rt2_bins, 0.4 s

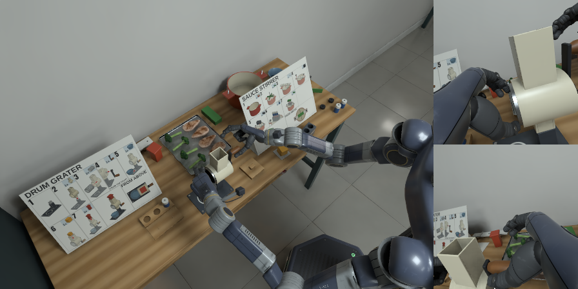R 657 -68 222, 59 65 -48, 80 -52 29, 80, tips 15 -1 124, 23 94 125, 6 94 125, -10 40 66, -21 39 59. L 701 65 143, 24 -58 -78, -80 33 -50, 52, tips 15 -13 125, 24 -80 125, 6 -80 125, -10 -40 66, -22 -39 59. Base. Camera 421 579 1173, 24 -53 -81, -92 -40 -1

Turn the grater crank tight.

0 141 121 134 128 128 128 44 128 128 128 128 128 128 128 128 128 128 128 128 128 128 128 128 128 128 128 128 128 116 128 128 127 128 128 128 128 128 128 128 128 128 128 128 128 128 128 128
